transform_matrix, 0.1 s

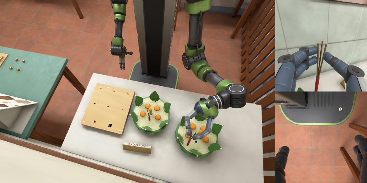R 33 -225 582, -1 0 -100, 100 10 -1, 126, tips 0 -75 146, 12 74 147, -12 74 147. L 613 299 1055, 94 -35 -3, -35 -93 -8, 8, tips 0 12 145, 12 -13 147, -12 -13 147. Base. Camera 774 187 1713, -39 -19 -90, -25 96 -9
right matrix: -0.098 0.995 -0.010 0.033 0.995 0.098 -0.001 -0.225 0.000 -0.010 -1.000 0.582; gripper: 0.126; thumb: 0.000 -0.075 0.146; index: 0.012 0.074 0.147; middle: -0.012 0.074 0.147
left matrix: -0.004 -0.346 0.938 0.613 -0.089 -0.934 -0.345 0.299 0.996 -0.084 -0.027 1.055; gripper: 0.008; thumb: 0.000 0.012 0.145; index: 0.012 -0.013 0.147; middle: -0.012 -0.013 0.147
base: 0.000 0.000 0.000

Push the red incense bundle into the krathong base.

right matrix: -0.098 0.995 -0.010 0.033 0.995 0.098 -0.002 -0.225 -0.001 -0.011 -1.000 0.582
left matrix: 0.094 -0.355 0.930 0.594 -0.043 -0.935 -0.352 0.350 0.995 -0.007 -0.103 1.021; gripper: 0.000; thumb: 0.000 0.004 0.142; index: 0.012 -0.004 0.143; middle: -0.012 -0.007 0.144
